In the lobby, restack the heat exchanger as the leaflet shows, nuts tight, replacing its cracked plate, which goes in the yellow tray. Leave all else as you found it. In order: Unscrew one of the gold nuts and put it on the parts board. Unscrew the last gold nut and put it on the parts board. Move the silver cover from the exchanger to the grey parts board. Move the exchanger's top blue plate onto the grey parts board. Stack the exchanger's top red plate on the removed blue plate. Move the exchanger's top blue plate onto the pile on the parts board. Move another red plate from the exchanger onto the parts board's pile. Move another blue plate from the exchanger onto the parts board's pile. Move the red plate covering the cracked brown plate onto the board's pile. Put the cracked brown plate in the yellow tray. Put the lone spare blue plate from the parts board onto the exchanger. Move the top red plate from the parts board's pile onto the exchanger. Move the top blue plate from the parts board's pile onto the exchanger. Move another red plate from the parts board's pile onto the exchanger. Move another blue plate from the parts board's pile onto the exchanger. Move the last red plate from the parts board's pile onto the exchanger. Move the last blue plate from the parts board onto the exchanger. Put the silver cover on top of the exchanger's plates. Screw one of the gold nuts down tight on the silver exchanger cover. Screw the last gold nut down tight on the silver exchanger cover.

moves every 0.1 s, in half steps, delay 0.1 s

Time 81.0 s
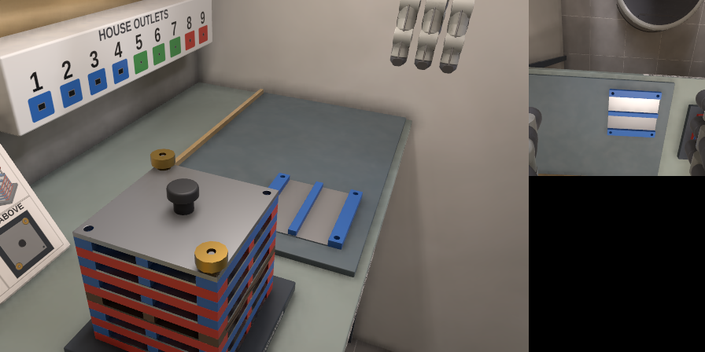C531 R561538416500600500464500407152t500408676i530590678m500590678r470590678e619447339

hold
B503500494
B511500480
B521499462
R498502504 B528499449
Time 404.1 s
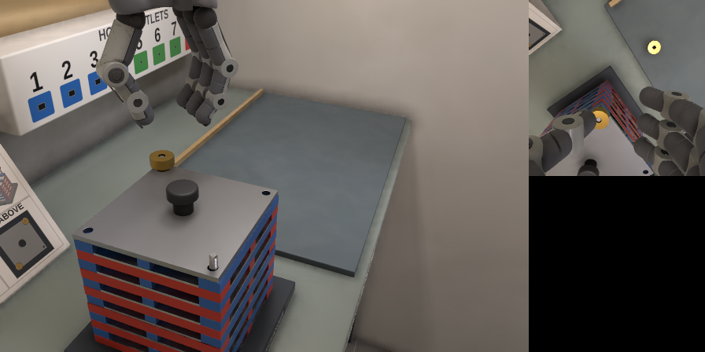C531 R476554386500600500576500565043t500466676i530531678m500532678r470531678e569464362

R509500531500424500500e510506529
R509502531500426500500
R511502533498426500500
R511500531498424500500
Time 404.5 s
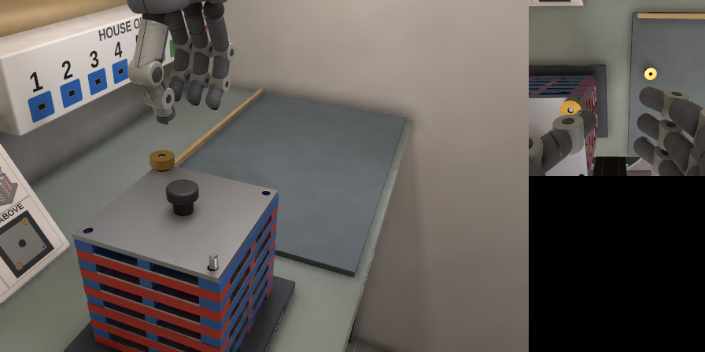C531 R478554393500600500527500596043t500466676i530531678m500532678r470531678e571465368

R509500531500424500500
R509500531500424500500
R509502531500424500500
R511504533500424500500e510510529
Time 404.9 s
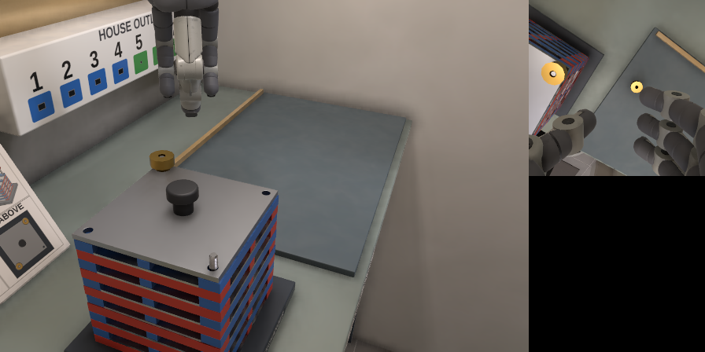C531 R480554400500600500469500595043t500466676i530531678m500532678r470531678e573466373

R509508531500426500500e509512531
R509528531500426500500
R510554529500428500500
R508578523500444500500
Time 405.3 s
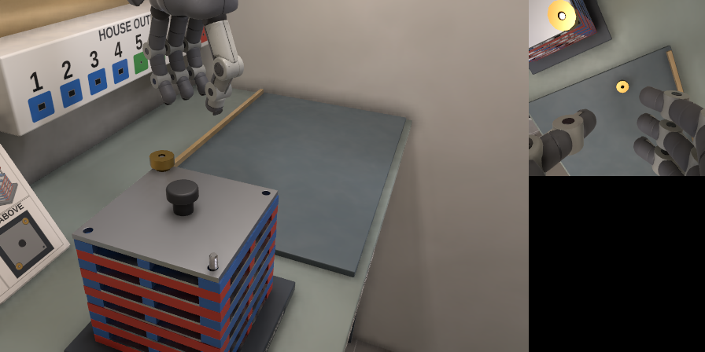C531 R482560407500600500422500563043t500466676i530531678m500532678r470531678e574470380

R506594519500460500500
R503598512500470500500
R503598510500476500500e489536533
R503588508502480502500e491534531
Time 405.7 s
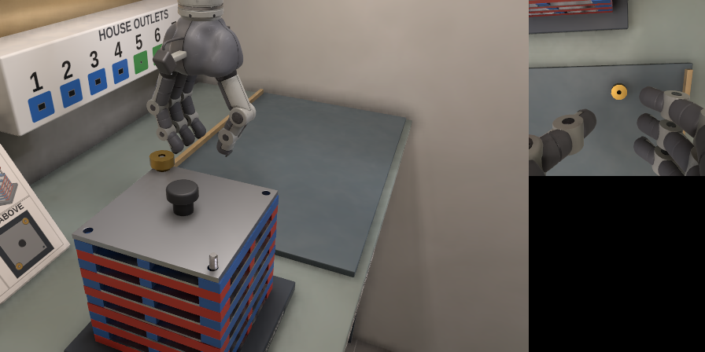C531 R482579410501600499409501542043t500466676i530531678m500532678r470531678e572475385

R503574506502484502500
R502552502500490500500
R502534502500496500500
R500518502500498502500
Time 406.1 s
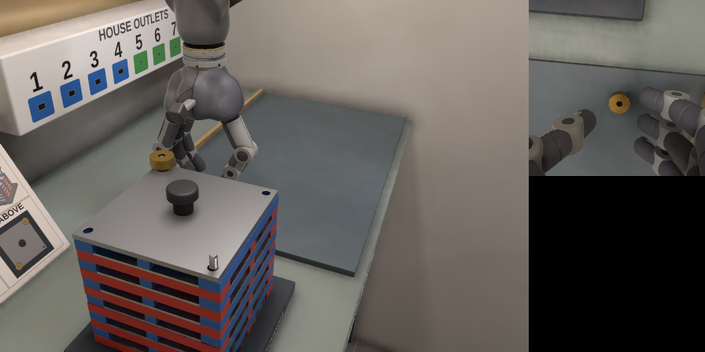C531 R483595411501600500405501533043t500466676i530531678m500532678r470531678e569483391

hold
hold
R500510500
R498522500
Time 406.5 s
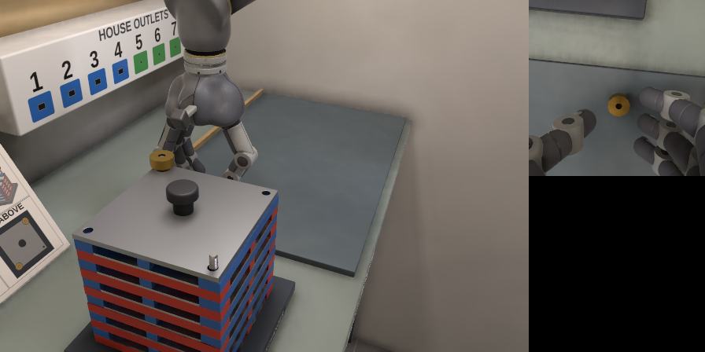C531 R483596411500600500405500532043t500466676i530531678m500532678r470531678e569483391

R498536500
R498544500t500505500i500495500m500495500r500496500
R500540500t500512500i500488500m500487500r500488500
R500528500t500509500i500492500m500492500r500492500
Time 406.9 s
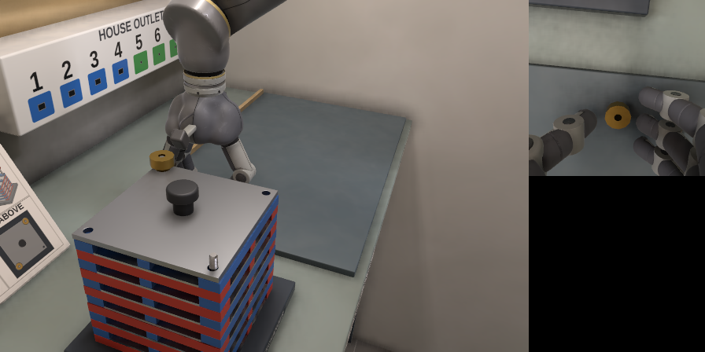C531 R483605411500600499405500532035t500470676i530527678m500528679r470527678e567487393

R500512500t500504499i500498499m500497499r500498499
R500504500t500506498i500497499m500497499r500498499
hold
R500500500m500496499
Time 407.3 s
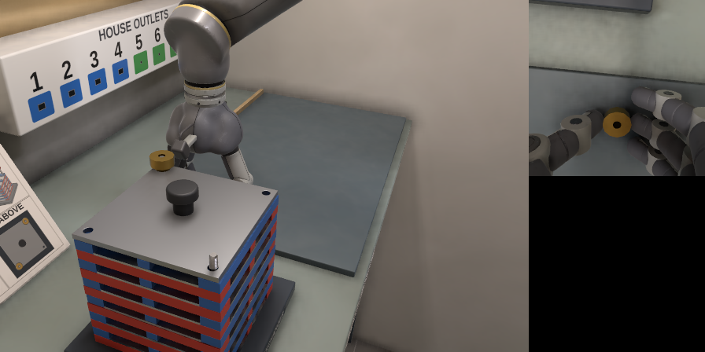C531 R482606411500600500405500532025t500475675i530522677m500524678r470522677e566488393

Rr500498500
Rm500495499
hold
Rt500504499
R500498500
R500488500
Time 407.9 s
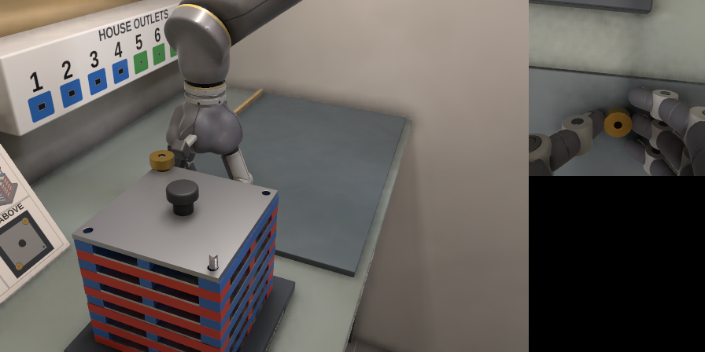C531 R483606411500600500405500532025t500476675i530520677m500524678r470520677e566488393

R500474500
R500452498500498500500
R500430496500496500500
R501412494500494500500e521464484
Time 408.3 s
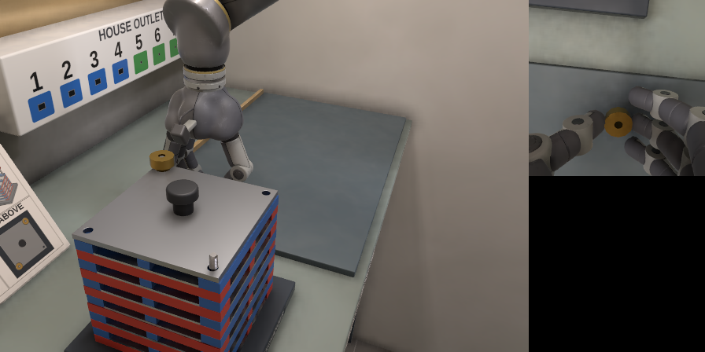C531 R482596411500600500405500531025t500476675i530520677m500524679r470520677e569483390

R501402492500492498500e524462482
R501396492500492498500e520462478
R501396492500490498500
R501396488500486500500i500499500m500493498r500499500
